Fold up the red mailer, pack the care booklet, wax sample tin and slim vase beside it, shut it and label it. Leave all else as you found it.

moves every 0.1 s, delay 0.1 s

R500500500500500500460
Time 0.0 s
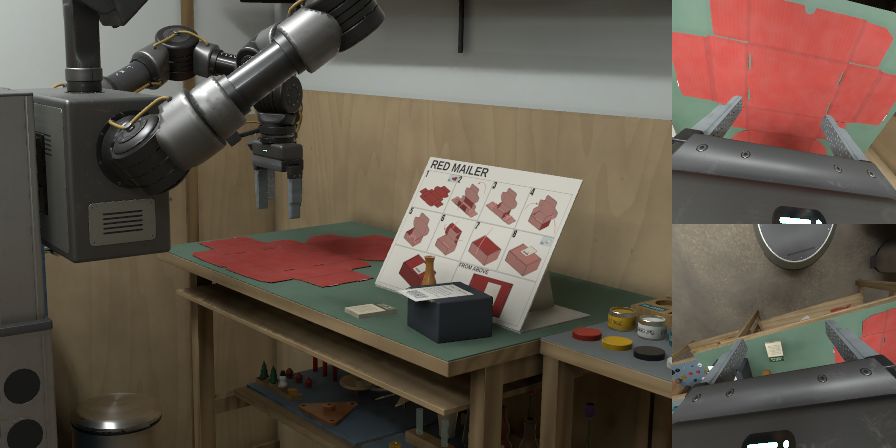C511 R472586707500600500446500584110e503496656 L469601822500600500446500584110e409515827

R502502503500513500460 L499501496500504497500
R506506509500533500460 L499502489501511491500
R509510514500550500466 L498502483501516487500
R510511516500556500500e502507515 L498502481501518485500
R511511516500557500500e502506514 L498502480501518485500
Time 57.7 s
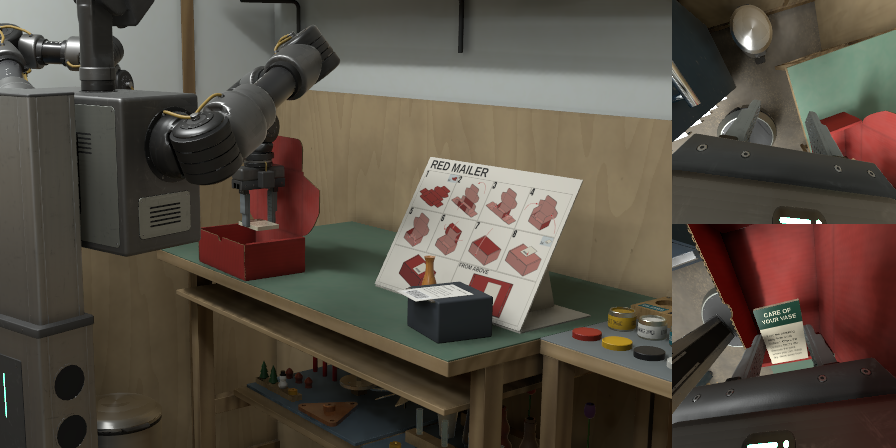C511 R456609800500600500583500556054e485516749 L379588844516597520598482508064e309514833

hold
hold
R500521500
R500542500500501500500
R500557499
R500554500
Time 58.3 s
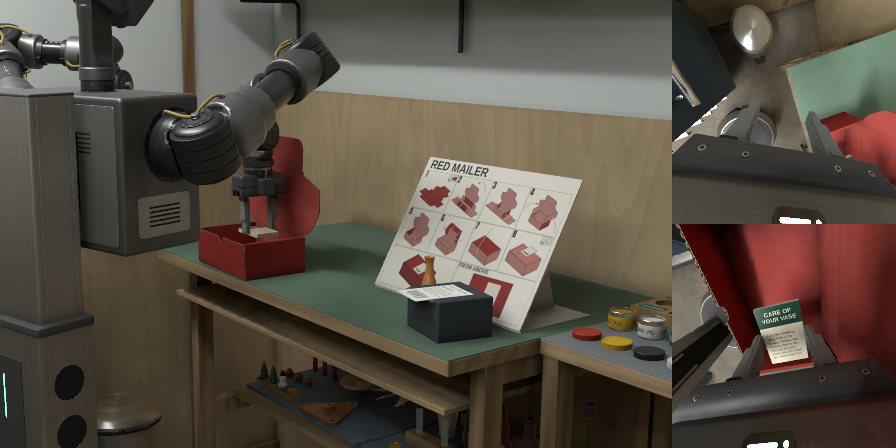C511 R456616800500600500583500556054e486521751 L379588844516597520598482508064e309514833

R500541499
R500525499500500500512
R500511499
hold
hold
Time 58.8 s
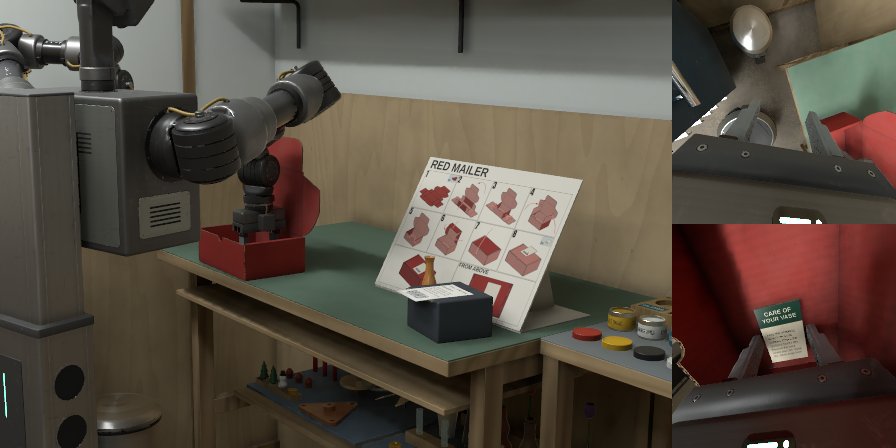C511 R456634799500600499583501556066e486533755 L379588844516597520598482508064e309514833

R500496500
R500475500
R500451500
R500435497
R501434491500500499500
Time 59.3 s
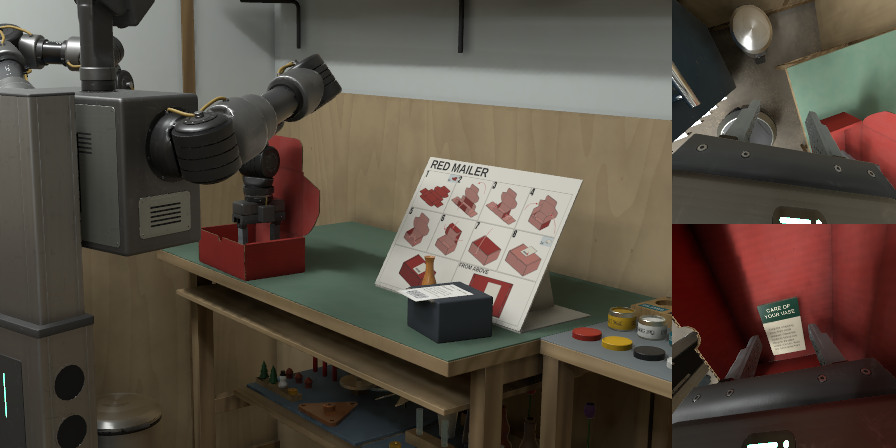C511 R456625800500600500583500556066e486527753 L380588844516597520598482508064e309514833

R504443476498497497500e502453478
R510451461497495495500
R518461449496494493500
R527466446495494493500
R537474447494494493500
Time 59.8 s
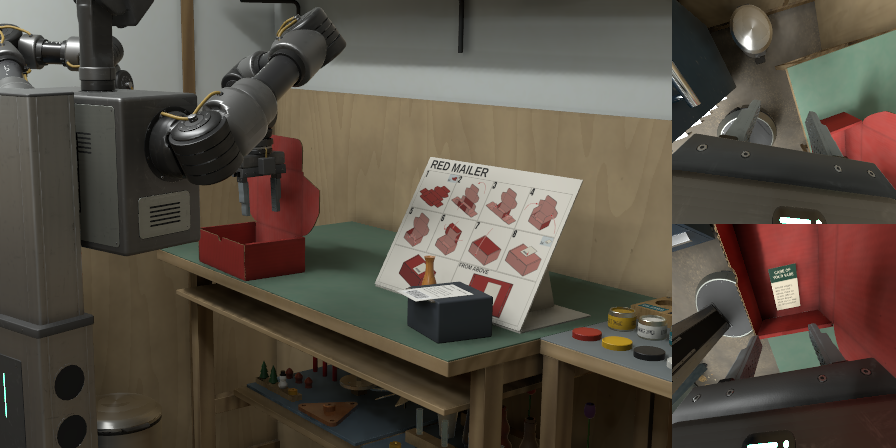C511 R459601790504600498581498559066e489506741 L379588844516597520598482508064e309514833

R544481450493495494500
R549487452492497495500e524483463
R552490455492499496500e520482462
R554492456493499497500e517481461
R554492456494499497500e518485460
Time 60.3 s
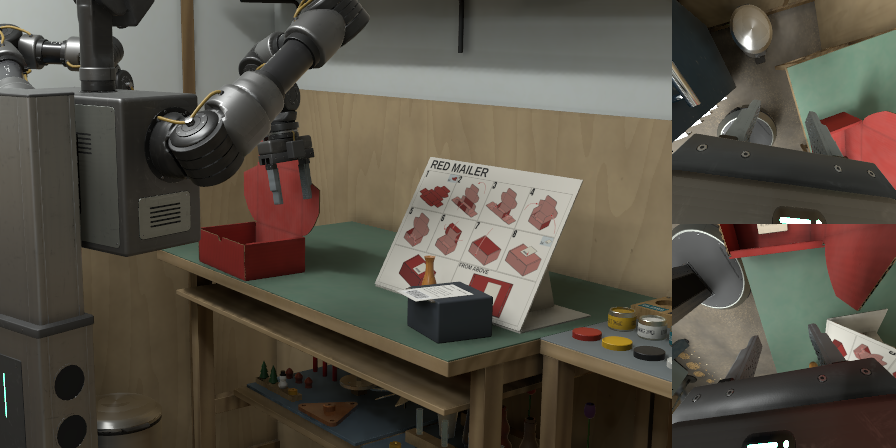C511 R480590764515598489576496565066e500495724 L379588844516597520598482508064e309514833

R555492456494499498500e521491459
R554492457495500498500e522495459
R554492458495500498500e521497459
R554491457496500498500e519498458
R553490457496499498500e517499457
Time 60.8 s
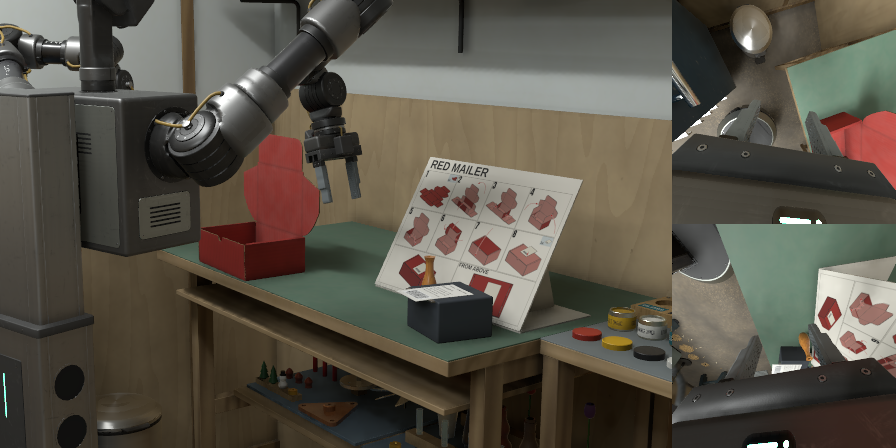C511 R503586745518597481575499566066e510491704 L379588844516597520598482508064e309514833

R549489459497499498500e514499459
R532493472
R514497488
hold
R500500502
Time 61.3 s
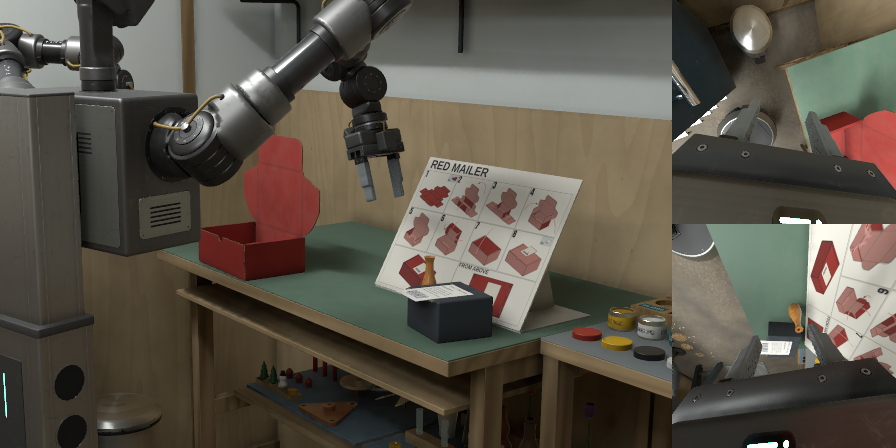C511 R523583728520595478574500567066e515491688 L380588843516597520598482508064e309514833

hold
B503500504
B510500516
B521501534
R500501504 L500502503 B532502552
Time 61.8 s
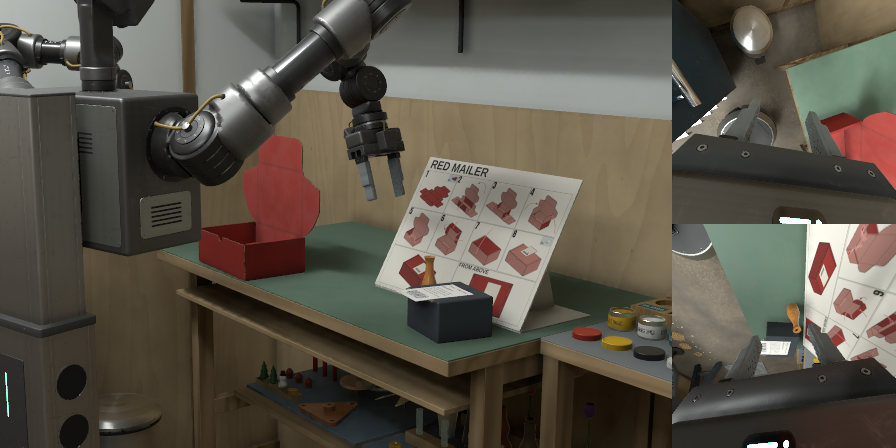C511 R524582730521595478573500568066e517491691 L378587844516597521598482509064e308514833

L499503505 B541502565
R499500506 L498503504 B544503570
B546503573
B543503568
L499498498 B538503559
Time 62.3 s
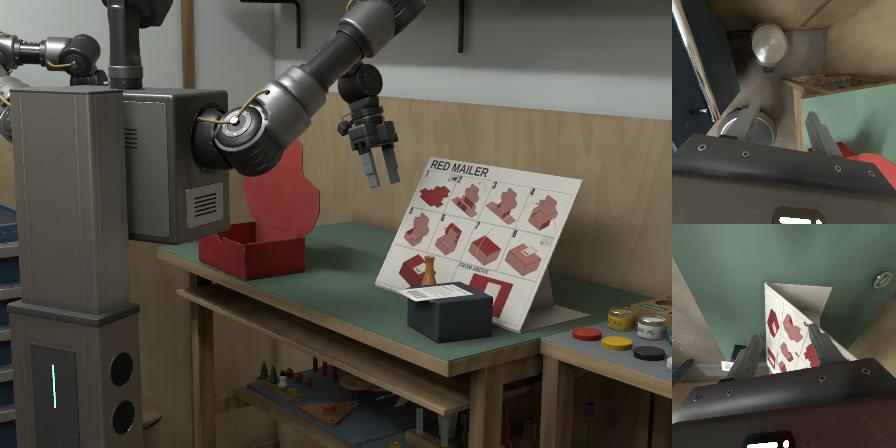C511 R525583778525595482557500582066e526491737 L358588857511597523594482530064e291514830

B528502546
R500500498 L500499499 B517501527
hold
R502499494 L502497496
hold
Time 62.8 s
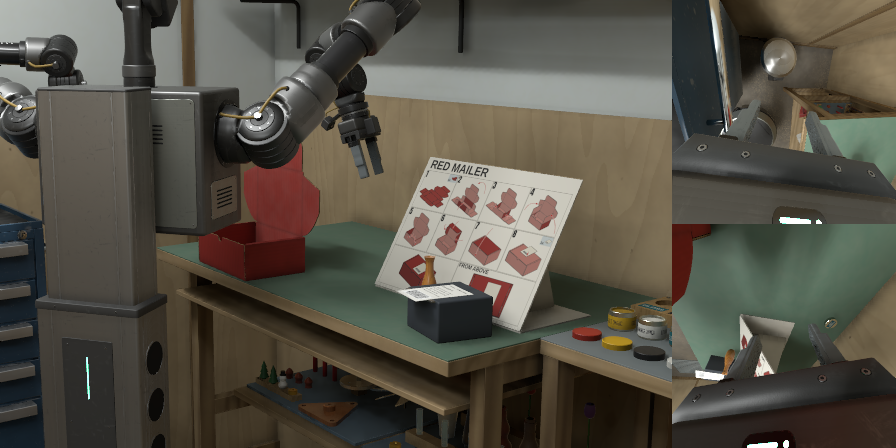C511 R520583808528595486545500589066e526491767 L343588863508597524588482543064e281514826

hold
hold
hold
hold
hold
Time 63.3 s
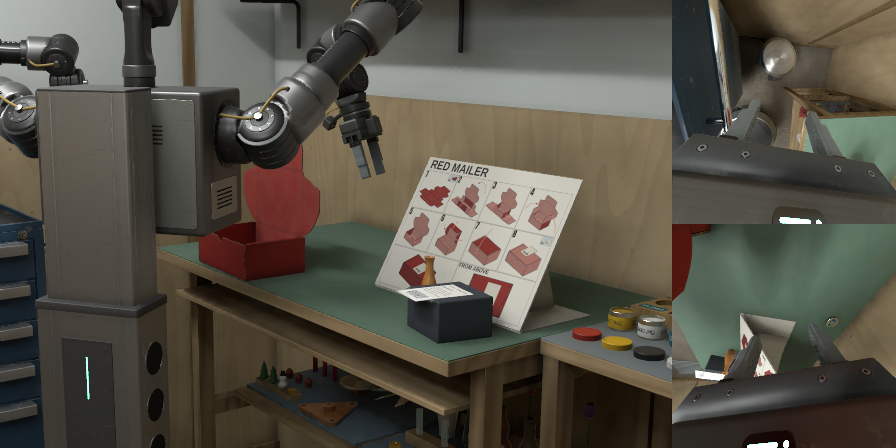C511 R520583806528595486545500589066e527491766 L344588863508597525589482543064e282514827

hold
hold
L500501501
R501501501500500500510 L500500500
R513514510506497505500
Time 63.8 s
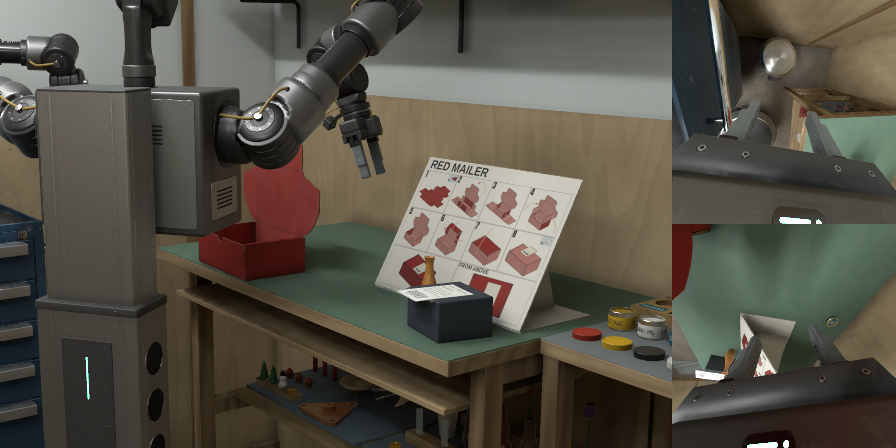C511 R521583806527595486545500589066e527491766 L344588862508597525589482543064e282514827

R530530523514494510500
R546541530518492514500e555549469
R555542530517492513500e555559467
R560540524510497507500e541557481
R562537518502502500500e520542503
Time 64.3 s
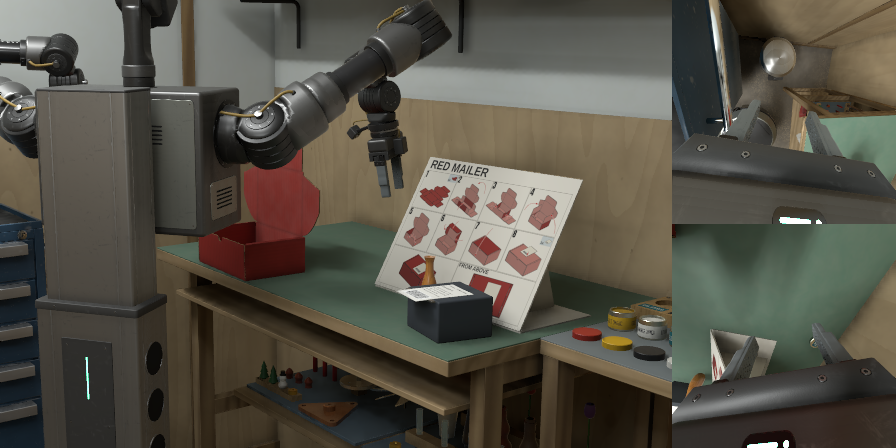C511 R532593814515599503539491592076e544506757 L344588862508597525589482543064e282514827

R563536513493507494500e501527527
R564536510488510491500e491525542
R565538505486511489500e487532549 L499501501
R564539501485511489500
R547528499489508491500
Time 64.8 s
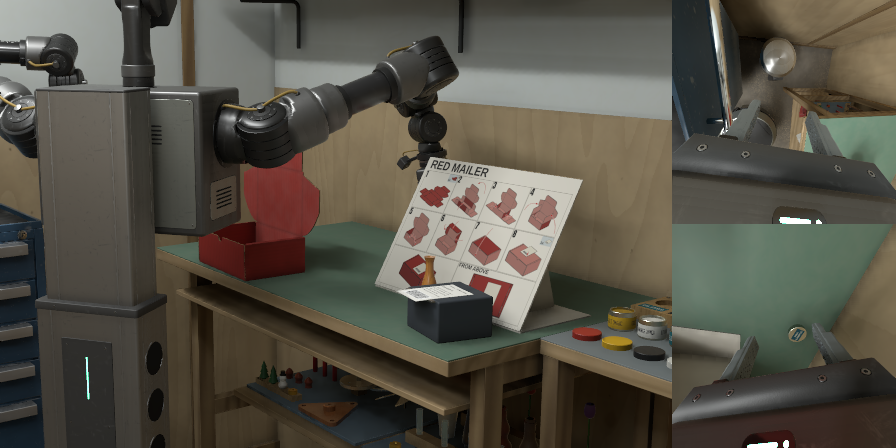C511 R565613822520598495547495588076e546523769 L344588862508597525589482543064e282514827

R523513499
hold
hold
hold
hold
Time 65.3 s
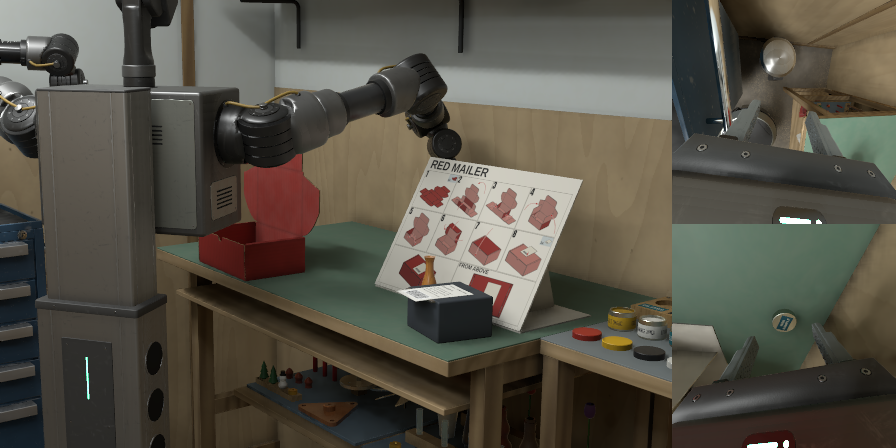C511 R576620821526595484553500585076e542530779 L344588862508597525589482543064e282514827

hold
R500502501
R499502501
hold
hold
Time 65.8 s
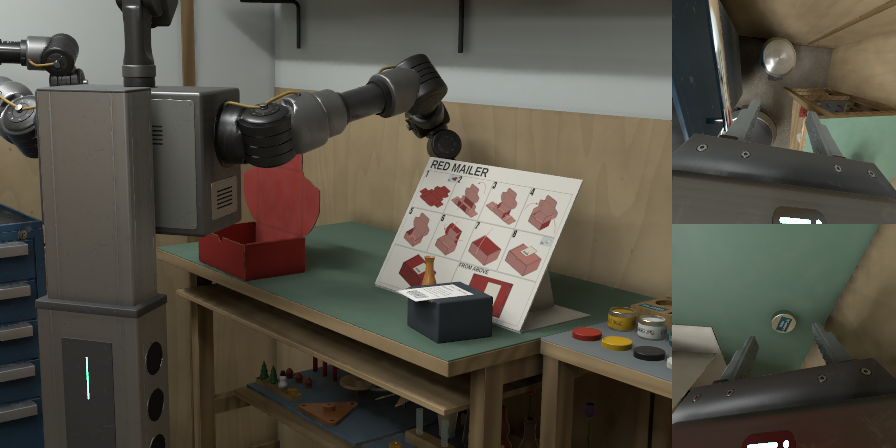C511 R576621822526595484553500585076e542531779 L344588862508597525589482543064e282514827

hold
R506519496
R510536493e507528500
R512540492e508532498
R509529496500500500460e505523498
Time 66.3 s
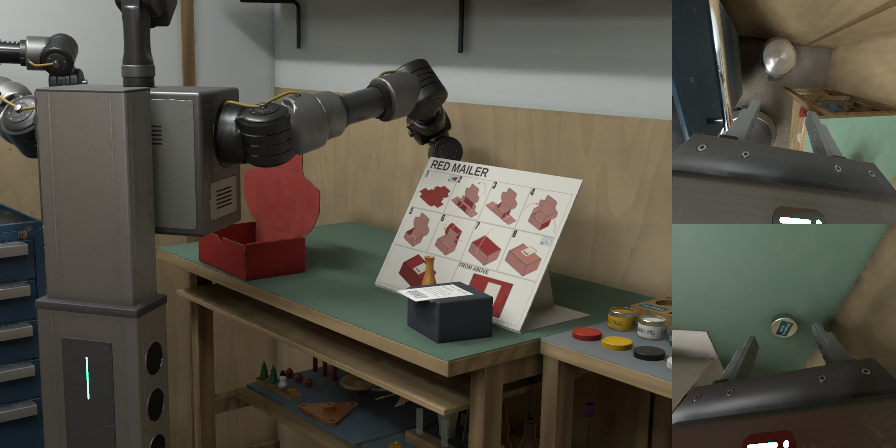C511 R578627820527595483553500585076e543535780 L344588862508597525589482543064e282514827

R505515497500500500460e502510499
R500505498500500500460
R499499500501500500460
R499499500500500500460
R501500500500500500490
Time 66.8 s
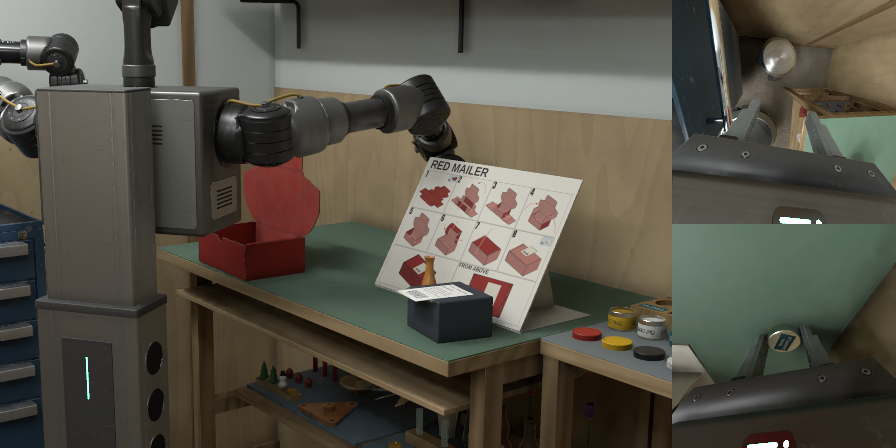C511 R580635819526595483553500585046e544541779 L344588862508597525589482543064e282514827

R499496500500500500490
R492477500501498500490
R482455499503495501500
R465447498505490502500
R452451496506487503500
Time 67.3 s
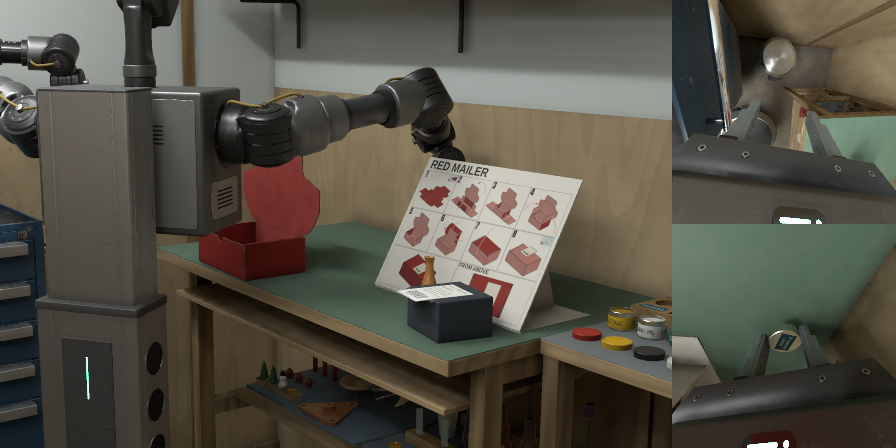C511 R578627819527595486551499586042e545535776 L345588863508597525589482543064e282514827

R444456497506485503500
R443457498506486503500
R442457500505486503500e495465482
R442457500505487503500e490462487
R441456500505487503500e487463490
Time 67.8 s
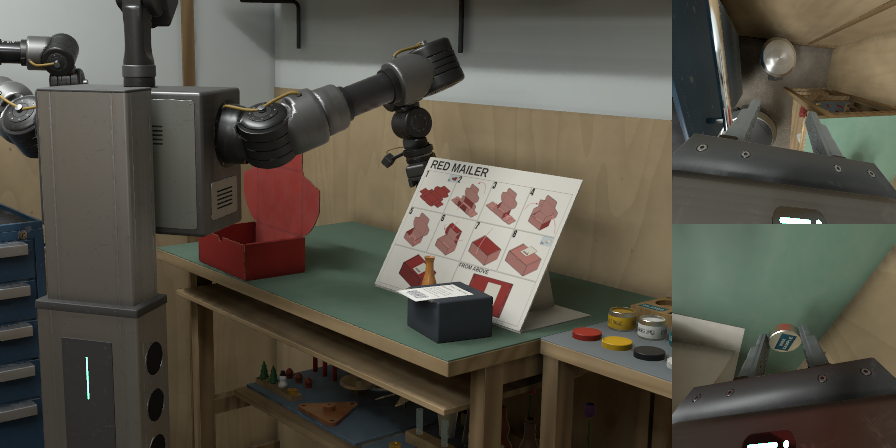C511 R553605819525597502530490595042e548519762 L345588862508597525589482543064e282514827

R442456501505488503500e485464492
R442456502505488502500e480461494
R442457502504489502500e477462497
R442457502502489501500e473464502
R442457502500489500500e467463506
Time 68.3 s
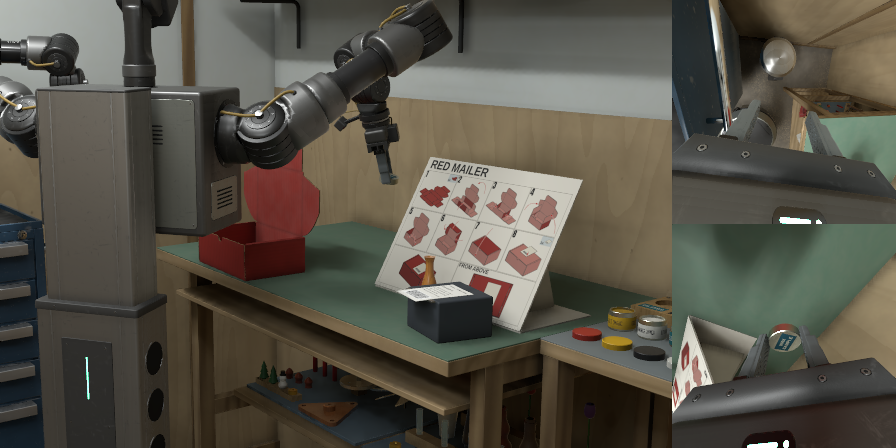C511 R526585819521597515511483598042e540501758 L345588862508597525589482543064e282514827

R442458503498488498500e456456508
R441459503497488497500e450457509
R441460503496488497500e449462509
R440460503496489497500
R440462504496489497500
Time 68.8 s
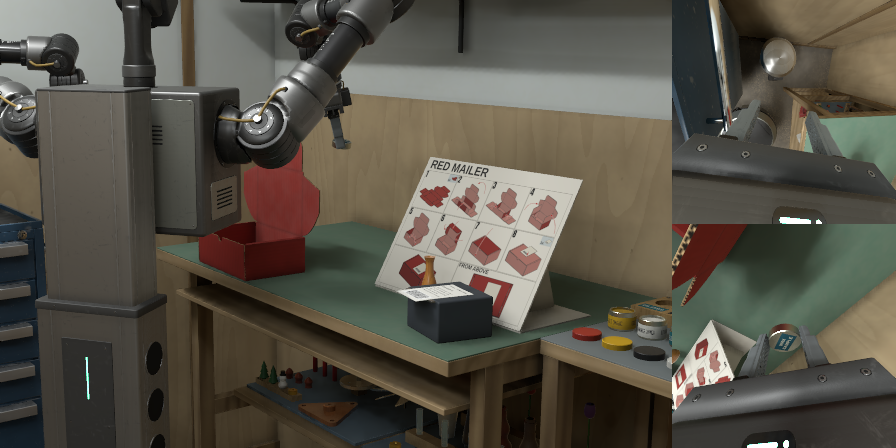C511 R499565820521596517492485599042e521482761 L344588862508597525589482543064e282514827

R439464504496489497500
R437469504496488497500
R435473504497488496500
R433483504497488496500e439485510
R433495504497488496500
